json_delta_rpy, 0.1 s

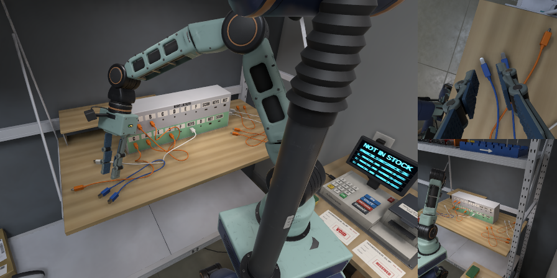R 309 441 107, -27 30 -91, 74 67 0, 30. Camera -280 349 583, 78 -29 -56, -33 -94 4

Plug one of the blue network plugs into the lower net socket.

{"arm": {"position": {"x": -3.3, "y": 1.9, "z": -6.6}, "rotation": {"roll": -0.7, "pitch": -0.9, "yaw": 3.1}}}
